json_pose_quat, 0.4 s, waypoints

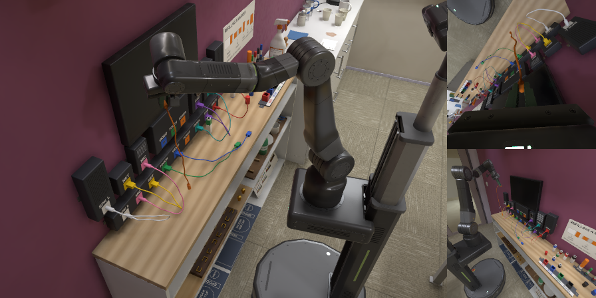R 575 170 506, 27 -34 -90, 79 61 0, 11. Base. Camera 196 971 1113, 18 -72 -67, -97 -25 0
{"arm": {"position": [0.575, 0.170, 0.506], "rotation": [0.199, 0.430, 0.875, -0.097], "gripper": 0.011}, "base": [0.000, 0.000, 0.000]}

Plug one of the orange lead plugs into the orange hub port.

{"arm": {"position": [0.574, 0.164, 0.506], "rotation": [0.196, 0.434, 0.874, -0.097], "gripper": 0.000}}
